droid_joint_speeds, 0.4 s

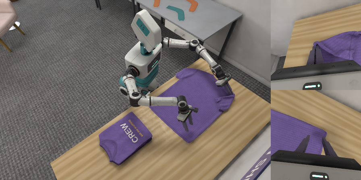R joints 116 42 -113 79 -88 72 38, 636 -305 878, 40 -8 -91, -5 -100 7, 56. L joints 92 26 -102 56 -105 38 23, 795 193 810, 73 -14 -67, -28 -96 -10, 3. Torso joints 189. Base. Camera 696 -886 2097, -39 43 -82, 81 58 -8

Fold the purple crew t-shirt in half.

[-0.08, 0.01, -0.04, -0.18, -0.08, -0.05, 0.31, 0.56, 0.00, 0.00, 0.00, 0.00, 0.00, 0.00, 0.00, 0.99, 0.000, 0.000, 0.000, 0.000]
